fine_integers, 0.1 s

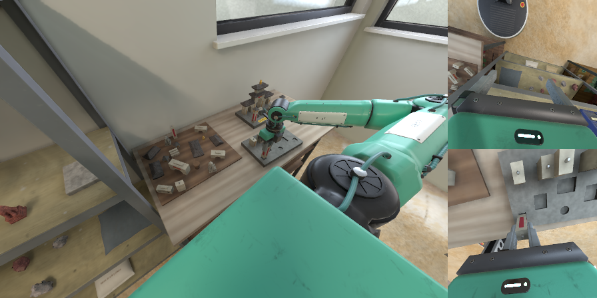R 338 -524 951, 0 0 -100, -14 -99 0, 21. L 316 278 1222, 0 0 -100, 0 100 0, 110. Base. Head -41 48. Camera 112 -53 1479, 50 -44 -75, -66 -75 0
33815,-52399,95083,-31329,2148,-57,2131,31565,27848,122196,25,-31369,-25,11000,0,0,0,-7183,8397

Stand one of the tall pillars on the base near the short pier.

33836,-52385,94788,-31315,2284,-41,0,31577,27841,122195,26,-31368,-18,11000,1,1,-1,-7181,8397
